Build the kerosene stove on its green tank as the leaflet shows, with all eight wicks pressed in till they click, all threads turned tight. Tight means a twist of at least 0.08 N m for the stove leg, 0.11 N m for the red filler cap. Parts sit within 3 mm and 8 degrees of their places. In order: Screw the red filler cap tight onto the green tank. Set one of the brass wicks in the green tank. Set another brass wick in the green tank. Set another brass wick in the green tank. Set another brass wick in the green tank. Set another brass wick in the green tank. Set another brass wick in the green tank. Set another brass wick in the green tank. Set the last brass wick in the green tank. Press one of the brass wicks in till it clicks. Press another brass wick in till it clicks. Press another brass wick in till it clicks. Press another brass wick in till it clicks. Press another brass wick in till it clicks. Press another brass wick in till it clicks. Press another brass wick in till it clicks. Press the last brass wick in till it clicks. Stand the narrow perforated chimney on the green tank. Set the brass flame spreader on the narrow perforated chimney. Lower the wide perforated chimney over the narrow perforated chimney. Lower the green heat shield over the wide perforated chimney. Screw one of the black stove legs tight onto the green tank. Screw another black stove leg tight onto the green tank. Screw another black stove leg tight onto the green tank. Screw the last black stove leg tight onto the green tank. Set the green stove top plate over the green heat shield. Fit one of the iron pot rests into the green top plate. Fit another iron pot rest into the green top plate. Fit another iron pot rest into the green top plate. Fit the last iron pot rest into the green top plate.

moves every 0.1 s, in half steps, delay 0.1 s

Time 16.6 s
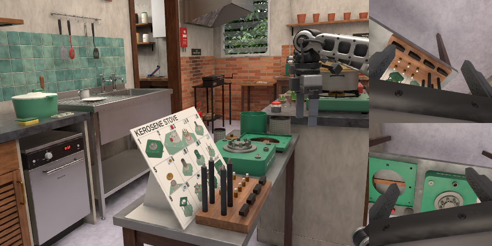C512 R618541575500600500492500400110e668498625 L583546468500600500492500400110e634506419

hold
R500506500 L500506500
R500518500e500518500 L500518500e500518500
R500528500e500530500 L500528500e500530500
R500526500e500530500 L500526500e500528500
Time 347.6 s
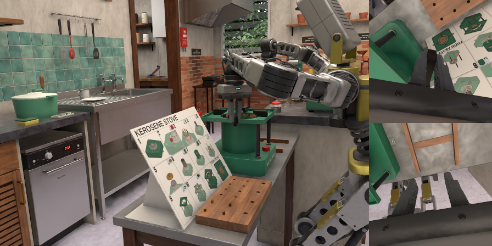C512 R598543629500600500543500590045e658501666 L542554525500600500405500470013e559515455

L504480544500538500500
L502480543500538500500e483478541
L502484543500536500500
L504484544500536500500
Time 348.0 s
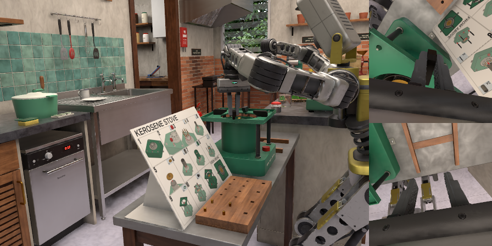C512 R598543629500600500543500590045e658501666 L542551533500600500400500495013e554511464

L503486546500536500500
L503488546502536501500
L504496544502536501500
L503508539500536500500
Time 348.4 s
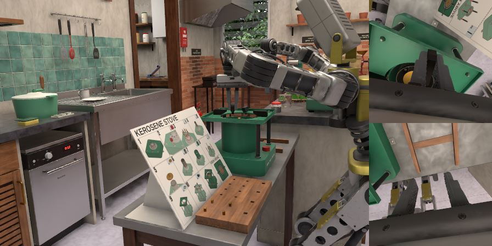C512 R598543629500600500543500590045e658501666 L543548544500600500404500526013e551509473

L501518532500532500500
L500520517
L499514502
L501508498500500500500
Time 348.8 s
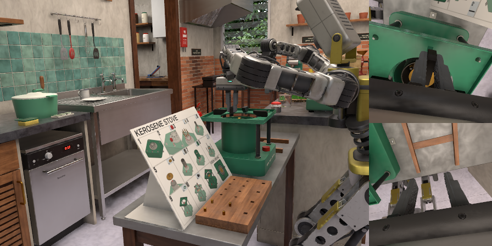C512 R598543629500600500543500590045e658501666 L543551550500600500410500543013e549510479

hold
L500500500
hold
L500502500
L501510498
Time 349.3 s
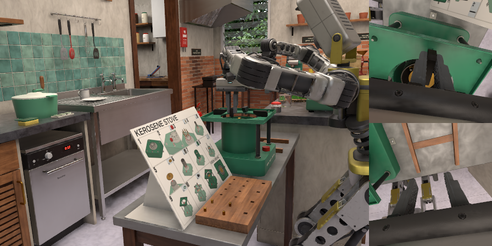C512 R598543629500600500543500590045e658501666 L543552550500600500410500543013e548511479

L499516497
L499518497
L500518500
L500518500
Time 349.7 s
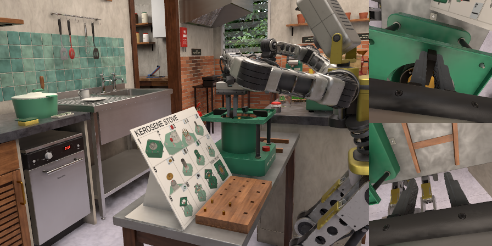C512 R598543629500600500543500590045e658501666 L543555549500600500410500543013e548512478

L500516500
hold
hold
L500502500500500500512
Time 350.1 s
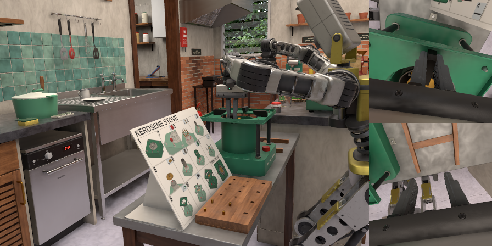C512 R598543629500600500543500590045e658501666 L543558549500600500410500543013e548513478

hold
hold
hold
L500492500e502490501
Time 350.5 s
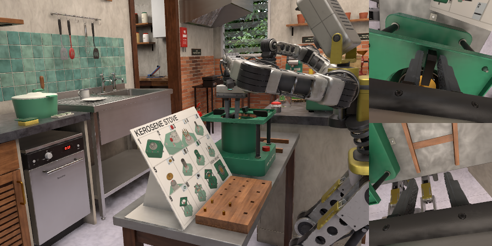C512 R598543629500600500543500590045e658501666 L543558549500600500410500543025e548514478

L500470500e504480501
L508452494
L530448481
L551448465500500500520
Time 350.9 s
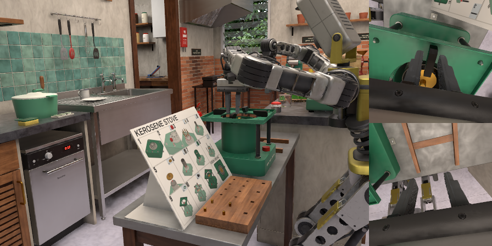C512 R598543629500600500543500590045e658501666 L544552549500600500410500543025e549510478

L568450452
L579456445
L582460442e527480454
L582460442e531476456
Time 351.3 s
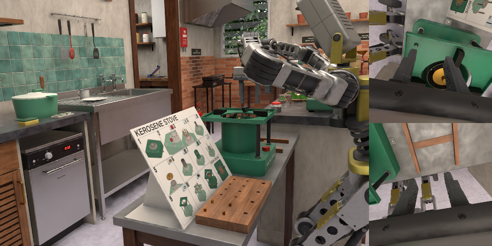C512 R598543629500600500543500590045e658501666 L560540538499600500410499543045e553507470

L582460444
L574464448
L559472460
L540482472
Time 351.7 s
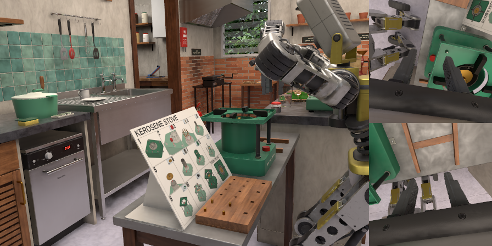C512 R598543629500600500543500590045e658501666 L575533527499600501410499543045e559502461

L519492488
hold
hold
L500500500
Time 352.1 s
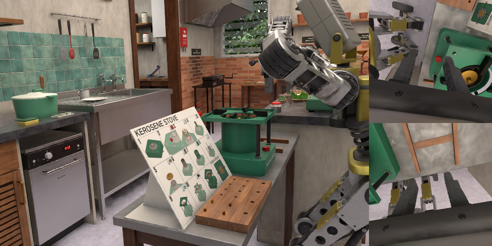C512 R598543629500600500543500590045e658501666 L581530523500600500410499543045e561501459

hold
hold
hold
hold
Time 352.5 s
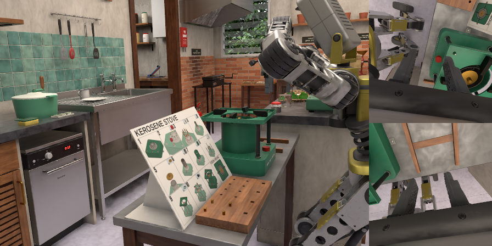C512 R598543629500600500543500590045e658501666 L581530523500600500410500543045e561501459

hold
hold
hold
hold
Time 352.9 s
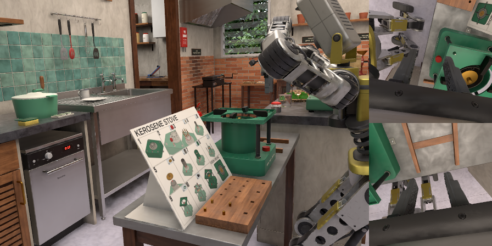C512 R598543629500600500543500590045e658501666 L581530523500600500410500543045e561501459

done
